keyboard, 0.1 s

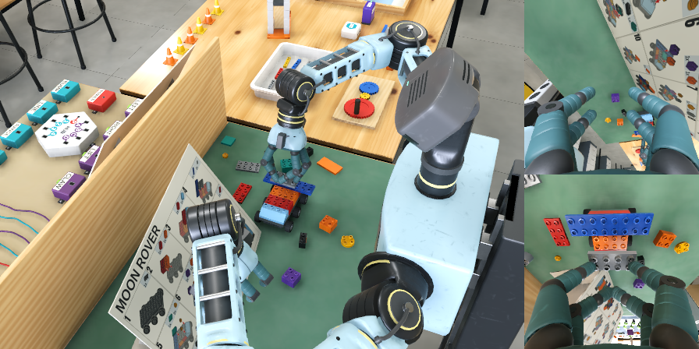R 20 947 940, -14 94 -31, 91 0 -42, 42, tips 19 -28 131, 19 30 132, -19 6 125, -19 -5 125. L -58 878 606, 17 97 20, -75 -1 67, 43, tips 19 30 131, 19 -29 131, -19 -30 131, -19 30 131. Base. Camera 1973, -2 71 71, 100 3 0

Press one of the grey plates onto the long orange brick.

R> a1 x15 L> a1
